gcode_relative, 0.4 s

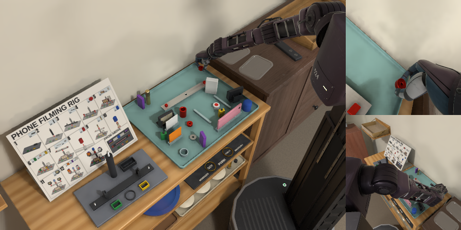R 341 -596 40, 0 0 -100, 56 -83 0, 11, tips 13 23 104, 14 56 105, 6 37 58, -8 34 52, -17 34 47. Base. Camera 647 666 1184, -8 -65 -76, -99 14 -1

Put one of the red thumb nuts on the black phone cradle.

G91 G1 X72.7 Y21.6 Z47.6 A-0.2 B-0.1 C8.3 S0.0
M100 (middle) 0.0 0.0 -1.5
M100 (ring) 0.1 0.0 -1.6
M100 (little) -0.5 -0.3 -2.2
